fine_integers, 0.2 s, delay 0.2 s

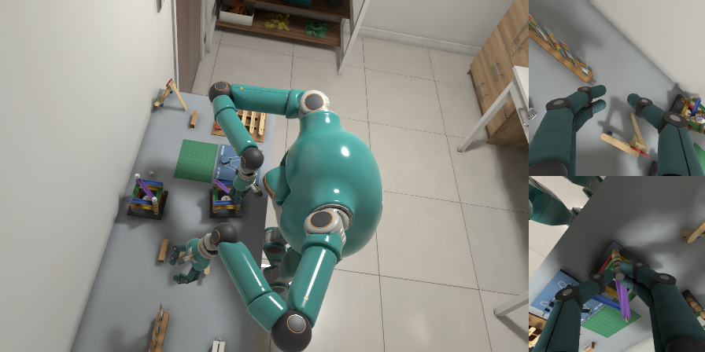R 264 -18 124, 8 -1 -100, 73 68 5, 7, tips 0 -12 145, 12 11 147, -12 12 147. L 451 303 212, 55 8 -83, 48 -84 24, 29, tips 0 24 145, 12 -23 146, -12 -23 146. Base. Camera 362 792 1421, -12 -57 -81, -99 1 14
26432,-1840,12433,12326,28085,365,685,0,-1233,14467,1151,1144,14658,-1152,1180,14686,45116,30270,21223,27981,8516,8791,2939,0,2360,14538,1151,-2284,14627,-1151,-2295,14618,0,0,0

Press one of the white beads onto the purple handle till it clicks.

26462,-1841,13129,12327,28067,345,2588,0,-2296,14424,1151,2270,14622,-1152,2227,14626,45135,30252,21174,27988,8516,8779,2963,0,2386,14545,1152,-2272,14633,-1151,-2284,14624,0,-13,0
